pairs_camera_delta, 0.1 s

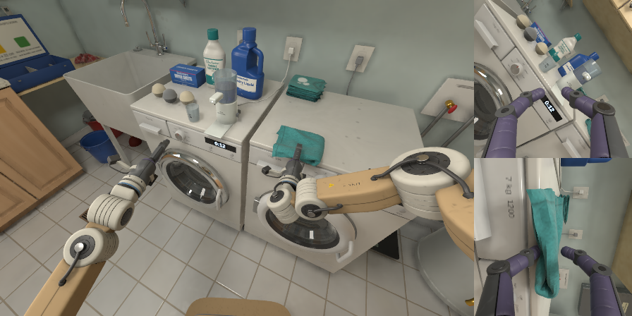R 204 -16 647, 37 -58 73, 5 -77 -64, 27, tips 0 -24 145, 0 20 145. L -229 -34 590, 20 -65 73, 58 -53 -62, 24, tips 0 21 146, 0 -20 146. Base. Head 3 46. Camera 477, 0 -69 -72

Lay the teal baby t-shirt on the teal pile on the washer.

R: position x=+0 y=+0 z=+0 grip=+7 thumb thumb_x=+0 thumb_y=-2 thumb_z=+1 index index_x=+0 index_y=+6 index_z=+1 | L: position x=+0 y=+0 z=+0 grip=+1 thumb thumb_x=+0 thumb_y=+1 thumb_z=+0 index index_x=+0 index_y=+0 index_z=+0 | base forward=+0 left=+0 turn_left=+0.0
